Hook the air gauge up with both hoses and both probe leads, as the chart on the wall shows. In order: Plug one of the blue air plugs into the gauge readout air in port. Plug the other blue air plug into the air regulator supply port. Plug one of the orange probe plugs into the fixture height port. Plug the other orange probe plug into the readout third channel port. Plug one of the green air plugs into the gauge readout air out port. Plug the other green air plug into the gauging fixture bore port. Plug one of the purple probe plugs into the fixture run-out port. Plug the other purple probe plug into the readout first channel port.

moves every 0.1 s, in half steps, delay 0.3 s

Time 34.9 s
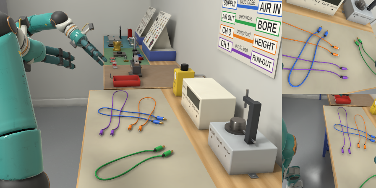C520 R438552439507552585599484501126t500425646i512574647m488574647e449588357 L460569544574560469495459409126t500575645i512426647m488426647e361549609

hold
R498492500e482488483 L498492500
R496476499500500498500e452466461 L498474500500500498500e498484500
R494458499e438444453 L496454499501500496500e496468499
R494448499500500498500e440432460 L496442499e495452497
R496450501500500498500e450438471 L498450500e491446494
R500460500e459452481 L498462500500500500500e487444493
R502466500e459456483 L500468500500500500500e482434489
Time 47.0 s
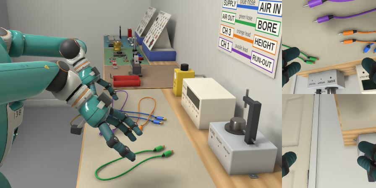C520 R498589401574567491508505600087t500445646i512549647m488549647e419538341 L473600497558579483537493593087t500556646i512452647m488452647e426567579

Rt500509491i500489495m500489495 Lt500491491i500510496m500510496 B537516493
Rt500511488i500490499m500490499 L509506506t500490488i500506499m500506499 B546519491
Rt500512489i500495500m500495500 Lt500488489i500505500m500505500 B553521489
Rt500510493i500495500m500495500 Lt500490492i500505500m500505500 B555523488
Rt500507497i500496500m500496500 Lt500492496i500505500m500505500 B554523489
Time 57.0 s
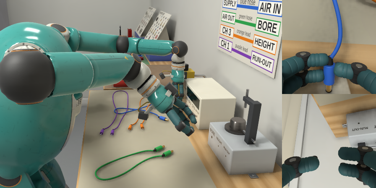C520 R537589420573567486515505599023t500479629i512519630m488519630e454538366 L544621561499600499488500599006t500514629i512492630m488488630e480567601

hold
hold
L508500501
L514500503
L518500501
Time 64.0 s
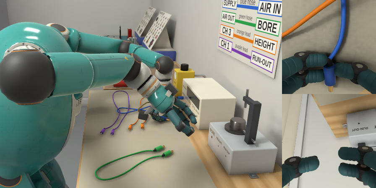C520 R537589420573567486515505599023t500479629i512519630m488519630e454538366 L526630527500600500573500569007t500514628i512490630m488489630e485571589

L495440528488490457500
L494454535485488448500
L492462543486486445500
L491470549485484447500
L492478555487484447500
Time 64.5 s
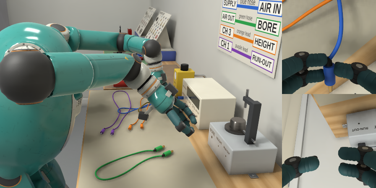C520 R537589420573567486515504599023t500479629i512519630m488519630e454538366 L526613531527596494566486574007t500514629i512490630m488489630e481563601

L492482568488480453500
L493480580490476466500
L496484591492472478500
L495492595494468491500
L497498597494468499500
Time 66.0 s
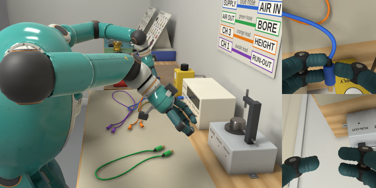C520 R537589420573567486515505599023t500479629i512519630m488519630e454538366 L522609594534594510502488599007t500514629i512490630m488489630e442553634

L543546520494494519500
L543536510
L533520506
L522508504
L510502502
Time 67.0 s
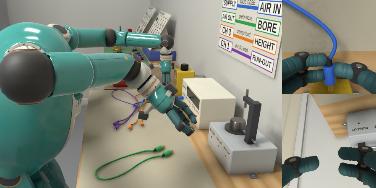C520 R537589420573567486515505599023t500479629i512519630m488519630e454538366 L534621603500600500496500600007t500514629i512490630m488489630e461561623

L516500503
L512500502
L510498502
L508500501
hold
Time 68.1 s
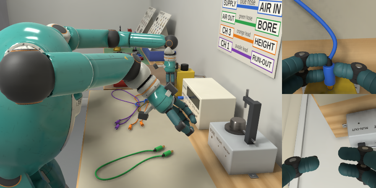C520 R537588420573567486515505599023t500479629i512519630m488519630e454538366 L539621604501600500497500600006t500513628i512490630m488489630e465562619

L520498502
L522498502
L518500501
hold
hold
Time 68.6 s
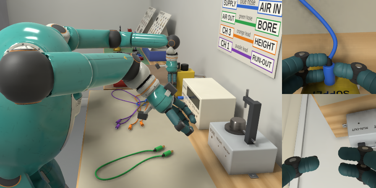C520 R537588420573567486515504599023t500479629i512519630m488519630e454538366 L542621605500600500497500600006t500513628i512490630m488489630e468562617

hold
L510500500
L506500499e500492500
L502500498
L498500498
L498500498
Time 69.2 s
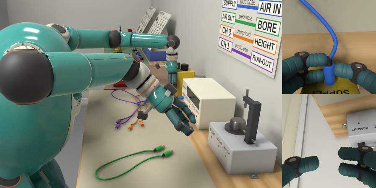C520 R537588420573567486515504599023t500479629i512519630m488519630e454538366 L542621605501600501497499600006t500513628i512490630m488489630e467562617

hold
hold
R485502528504502503500 L502500498t500485490i500512492m500514492
R472504556509504508500 Lt500494495i500504496m500505496
R466506573519508516500 L502500498t500504500i500494499m500495499
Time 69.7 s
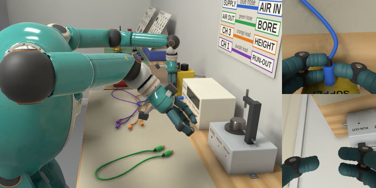C520 R537589420573567486515505599023t500479629i512519630m488519630e454538366 L541621605501600500497500600006t500513628i512491630m488489630e467561618

R463506581530514526500 L502498500t500507501i500490500m500492500
R461506580535520531500 L500486500t500507502i500490501m500491501
R464506577539522533500 L496472499500500498500t500506501m500494501
R464506575537528529500 L486456499504496489500t500502501i500497501
R462508576536534525500 L478444500510492477500m500499500
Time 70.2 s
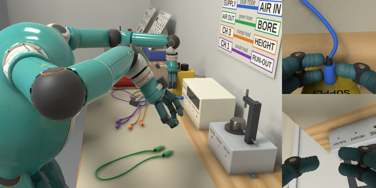C520 R528590438561579493524490597023t500479629i512519630m488519630e466547370 L542621605501600500497500600016t500518629i512484630m488484630e467561618

R461510580533538522500 L471446505514488466500t500499500m500501500
R461512578529540521500 L467452504515486454500i500501500m500501500
R462514576527542519500 L463458503515484450500
R462516576527544519500e550524562 L459460503513482452500
R461518578525544519500e546504561 L448460505508480455500
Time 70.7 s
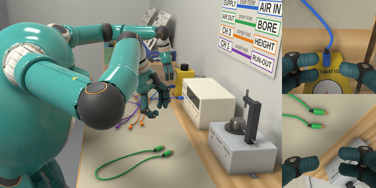C520 R517593460540591507556469577023t500479629i512519630m488519630e483557382 L537608605522597510489492599024t500521630i512480631m488480631e457555626

R461520578521546518500e546500569 L439456509506480458500
R461518578512546523500e548492582 L433454512505480462500
R463520579503542529500e547482590 L431456512504482468500
R465522579497540530500e543476599 L439460511502490478500
R466530577492540531500e537476600 L452470509500496488500
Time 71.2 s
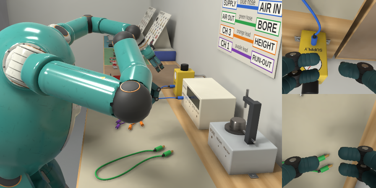C520 R506598481528595512587469539023t500479629i512519630m488519630e497562400 L524595607558577527467492594023t500521630i512481631m488481631e433546637

R466542573491536527500e524498592 L473484505
R472552564494530521500e513526576
R483556538497520514500e503538539
R494552513501510508500e498536510
R499526504
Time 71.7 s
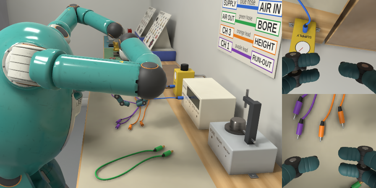C520 R495607502505600500600495505023t500479629i512519630m488519630e507557427 L511586609567566533460496592023t500521630i512481631m488481631e416533637

hold
R500500500
hold
R500506500
R498530502500502500500
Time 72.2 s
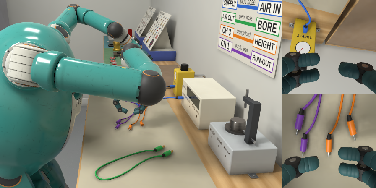C520 R494615505500600500600500498023t500479629i512519630m488519630e507564432 L512587609567567532460496592023t500521630i512481631m488481631e416533637

R495554505
R495558505500502500500
R497550504
R500538502
R500526500
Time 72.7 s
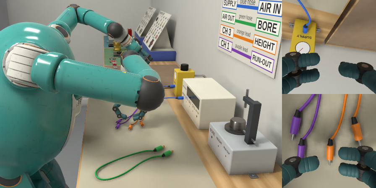C520 R493623506500600500600500497023t500479629i512519630m488519630e507568433 L512587609567567532460496592023t500521630i512481631m488481631e416534637

hold
R500508498500502500500
hold
Rt500500501
Rt500504501i500496500m500496500
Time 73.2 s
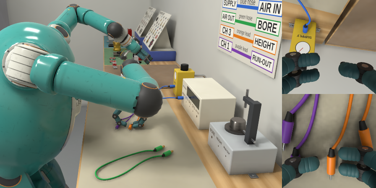C520 R493630506499600500600501496023t500480629i512519630m488519630e506573433 L512587609567567532460496592023t500521630i512481631m488481631e416533637

Rt500505501
Ri500496500m500496500
Rt500504500i500495500m500495500
Rt500503500
Rt500503500i500496500m500496500
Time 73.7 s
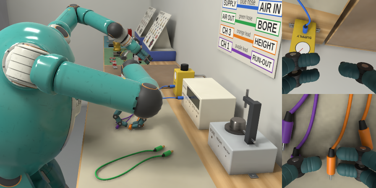C520 R493630506499600500600501496016t500483629i512516630m488516630e506573432 L512587609567567532460496592023t500521630i512481631m488481631e416534637

Rt500503500i500495500m500495500
Rt500503500
Rt500499500i500500501m500500501
Rt500505497i500496498m500496498
Rt500510494i500492496m500492496
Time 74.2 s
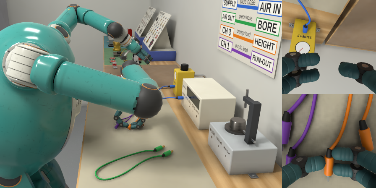C520 R493631506500600500600500495008t500487630i512512630m488512630e505573432 L512587610567567532460496592023t500521630i512481631m488481631e416533637

Rt500513492i500489494m500489494
R500498500
R500484500t500512492m500489494
R500464500500498500500
R505438495502490498500
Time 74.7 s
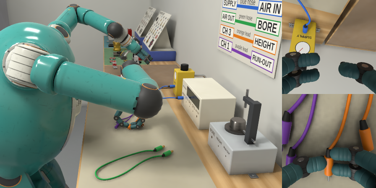C520 R493631506500600500600500496004t500489629i512509630m488510631e506573432 L512587610567567532460496592023t500521630i512481631m488481631e416533637

R511418486503480494500i500490494
R522418469506470489500
R532430457507460483500
R538450450509456475500
R540468448510456469500
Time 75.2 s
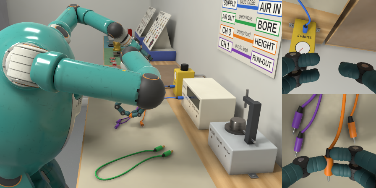C520 R495615504503600502600497506004t500489629i512509630m488510630e507566431 L512587610567567532460496592023t500521630i512481631m488481631e416533637

R540480448507458463500e472474418
R538484450501458460500e467474423
R538486450495456462500
R542490449488454465500
R545498445479454470500
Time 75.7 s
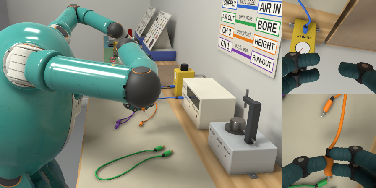C520 R506605491527595515584469544004t500489629i512509630m488510630e502556410 L512587609567567532460496592023t500521630i512481631m488481631e416533637

R545498445475456471500
R544502447470456474500
R547508445467456478500
R549510446466456486500
R549514444464458495500
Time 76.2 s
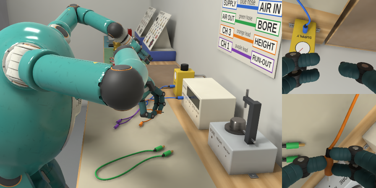C520 R518603476547587517545460579004t500489629i512509630m488510630e492551393 L512587610567567532460496592023t500521630i512481631m488481631e416533637

R550516448465460512500
R549516452469462527500
R551518456475466538500
R550522460480468543500
R552528469485472546500
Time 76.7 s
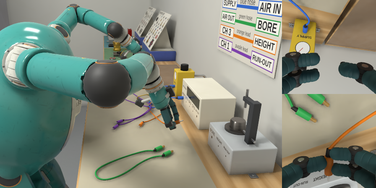C520 R532606461543590508507488599004t500489629i512509630m488510630e486546385 L512587609567567532460496592023t500521630i512481631m488481631e416533637

R553534475490476545500
R553540489495482528500
R551542501498490510500e529522542
R540530503e519512530
R530512501
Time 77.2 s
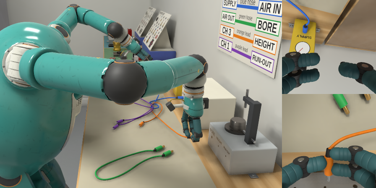C520 R545614452502600500483500599004t500489629i512509630m488510630e494548395 L512587610567567533460496592023t500521630i512481631m488481631e416534637

R516504501
R506502501500500498500 L500500500
hold
hold
hold
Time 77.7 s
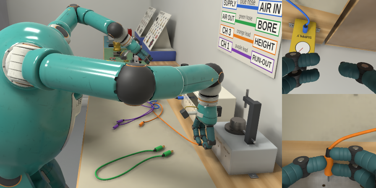C520 R553620453500600500480500598004t500489629i512509630m488510630e499552402 L512587609567567532460496592023t500521630i512481631m488481631e416533637

R505504493500500502500t500514490i500488493m500488493
R508508487499500504500t500517489i500486492m500486492
R510508492t500517488m500485491
R513504498i500486491
R514500501i500485491
R514498503
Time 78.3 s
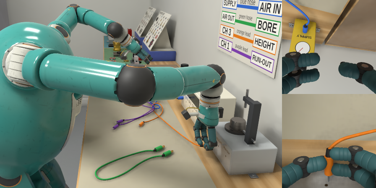C520 R554621452499600500480500598004t500489629i512509630m488510630e499553403 L512587610567567532460496592023t500521630i512481631m488481631e416533637

R512500502
R512500500
hold
R506498501
hold
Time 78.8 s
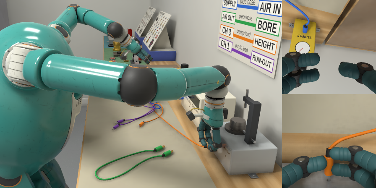C520 R557621452498600499480500598004t500489629i512509630m488510630e500553405 L512587610567567532460496592023t500521630i512481631m488481631e416533637

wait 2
R510498502
R514498503
R514498503
R516498501
R520498502
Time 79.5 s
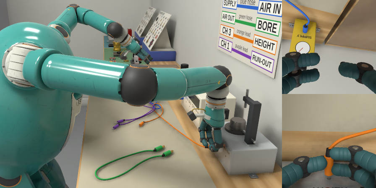C520 R558621452498600499480500598003t500489629i512509631m488510631e501554406 L512587609567567532460496592023t500521630i512481631m488481631e416533637

R522498502
R520498502
hold
hold
hold
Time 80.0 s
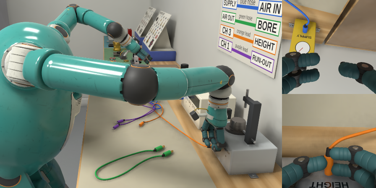C520 R560621452498600499480500598003t500489629i512509631m488510631e502554409 L511586609567567532460496592023t500521630i512481631m488481631e416533637

R510498500
R504498501
R500498500
R496498499
R496498499
R496500499
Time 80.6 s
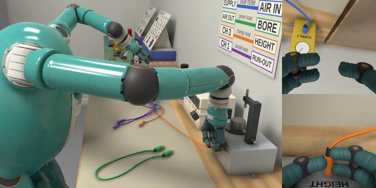C520 R560621452498600499480500598004t500489629i512509631m488510631e502554408 L512587610567567532460496592023t500521630i512481631m488481631e416533637

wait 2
R498500500t500516489i500487492m500487492 L497502471501502504500
R500500500t500506495i500496496m500495496 L493506438501508508500
Rt500494500i500507499m500506499 L494506422503520517500
R500496500t500491500i500510500m500510500 L493508417505530527500
R498484500t500490501i500511501m500510500 L494508420505538529500
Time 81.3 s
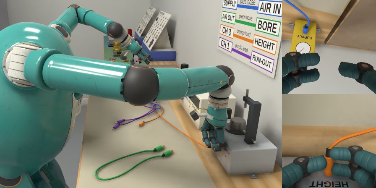C520 R560621452498600500480500598004t500489629i512509631m488510631e501554408 L511587607566568532461495592023t500521630i512481631m488481631e418535638

R494468499500502498500i500507501 L495506426505542527500e551510489
R485450493499504484500t500498500i500503500m500502500 L495506430508546524500
R478442488498506469500e462456438 L494506432511550518500
R473442479498510455500 L494506434514550515500
R470452474500512445500 L494508434516552511500
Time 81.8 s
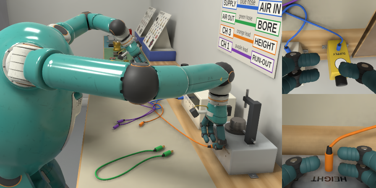C520 R559618452499600500481500598023t500479630i512519631m488520630e501552406 L510589585557581517491485599023t500521630i512481631m488481631e433542636

R467464470502512443500 L494512434517552509500
R464462465504514446500 L495510436519552506500
R456460453502518454500 L495510438520554504500
R452458440503520464500 L495512440518554501500
R448458429501520470500 L495514440518554499500
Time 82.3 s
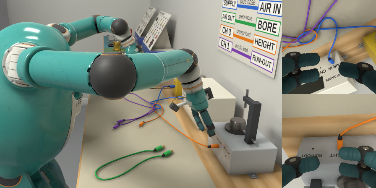C520 R554603445542591497492507599023t500479629i512520630m488520630e486542386 L508592566549587503540474588023t500521630i512481631m488481631e447546632

R449458426499518473500 L495514438518554499500
R455462435499512482500 L495514438518554499500
R466472451499506492500 L495516438520554500500
R482486474 L495516438521552506500
R495496493500502500500 L497516436522552512500
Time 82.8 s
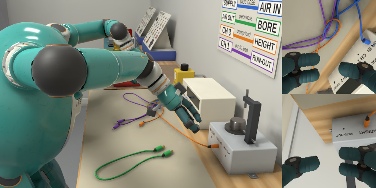C520 R541591428570570488512505599023t500480629i512520630m488520630e464535371 L507595549547588494578461550023t500521630i512481631m488481631e460550624

L497514436521550518500
R502500500 L497516436522546524500
L498520435521546530500
L498526435519544532500
L497538436515542531500
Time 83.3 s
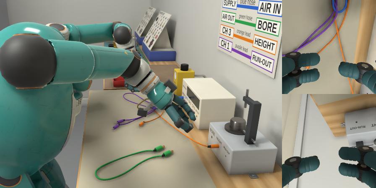C520 R537587422573567486515504599023t500480629i512520630m488520630e455532368 L506600531535593491593464497023t500521630i512481631m488481631e475551610

L498548447511538528500
L498552467507526520500
L500548488502514509500
L500528498500506502500
hold
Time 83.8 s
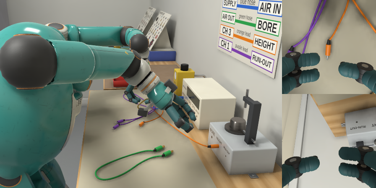C520 R537587422573567486515505599023t500480629i512520630m488520630e455532368 L504608515507600499591493459023t500521630i512481631m488481631e488555588

L500500500498500500500
hold
L502504500
L503528505
L504552511
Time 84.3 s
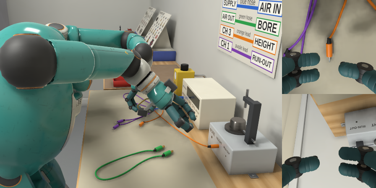C520 R537587422573567486515505599023t500480629i512520630m488520630e455532368 L504616512500600500586500450023t500521630i512481631m488481631e488559586

L504558509
L505548505
L502536502
L500524500
L500512500
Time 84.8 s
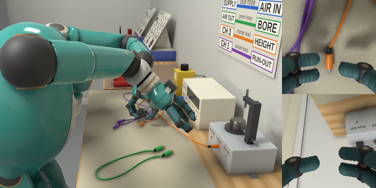C520 R537587422573567486515505599023t500480629i512520630m488520630e455532368 L505625514500600500586500450023t500521630i512481631m488481631e487564587

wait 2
L500502500
L500504500
hold
Li500499500
L500504500
hold
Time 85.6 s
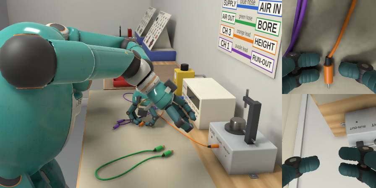C520 R537587422573567486515505599023t500480629i512520630m488520630e455532368 L505631514500600500586500450023t500521629i512481630m488481630e487567587

Lt500496500i500504500m500504500
Lm500505500
Lt500496500
Lt500497500i500504500m500505500
Li500504501m500504501
Lt500497501i500504501m500504501
Lt500497501i500504501m500505501
Lt500496500i500505500m500505500
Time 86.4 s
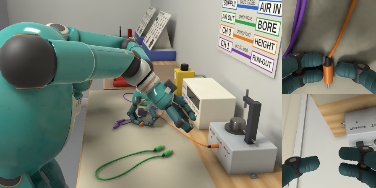C520 R537587422573567486515505599023t500480629i512520630m488520630e455532368 L505631514500600500586500450013t500516629i512485630m488486630e487567587

Lt500501500i500505500m500500499
Lt500500499i500500499m500501499
Lt500495497i500503498m500504498
Lt500490495i500507496m500509496
L500500500t500487493i500510495m500511495
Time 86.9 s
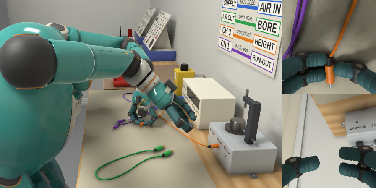C520 R537587422573567486515505599023t500480629i512520630m488520630e455532368 L505631514500600500586500450007t500514630i512490631m488490631e487567587

L500486500i500509495e502484500
L500468500500498500500i500509495
L504448501500486498500t500488493m500511494
L506438503500470498500
L509444504497456495500
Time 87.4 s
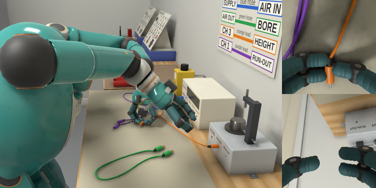C520 R537587422573567486515505599023t500480629i512520630m488520630e455532368 L505629514500600500587500450004t500512629i512491630m488491630e487566587

L513456504494446491500
L519466506490442488500
L523474506488442488500
L525482507486444487500
L525486507486444487500
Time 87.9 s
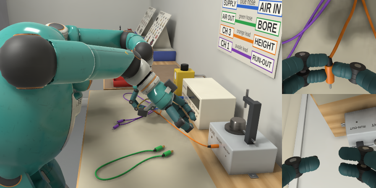C520 R537587422573567486515505599023t500480629i512520630m488520630e455532368 L508614515507600497599493485004t500512629i512491630m488491630e487559589

L527490507484442487500
L527496507482442489500
L529498507483444495500
L529498507484444499500
L531502508487442506500
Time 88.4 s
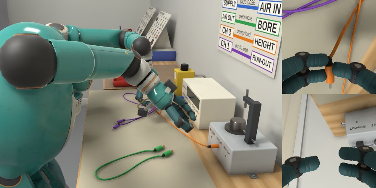C520 R537587422573567486515504599023t500480629i512520630m488520630e455532368 L516610517523597491590483540004t500512629i512491630m488491630e485559594

L531504506489442514500
L533502506492444519500
L533504506496444522500
L535506506500444522500
L538510505502446523500
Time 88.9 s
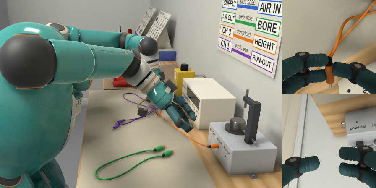C520 R537587422573567486515505599023t500480629i512520630m488520630e455532368 L524610519523597491555495583004t500512629i512491630m488491630e484562594

L540518505504448523500
L542526506504450521500
L544534504502466511500
L544538504502484502500
L538528505
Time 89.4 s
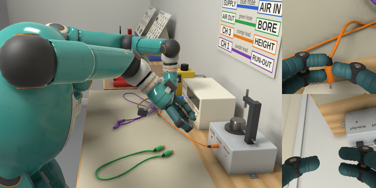C520 R537587422573567486515505599023t500480629i512520630m488520630e455532368 L534614521503600499506501600004t500512629i512491630m488491630e488563583

L528512505
L516502503
hold
hold
hold
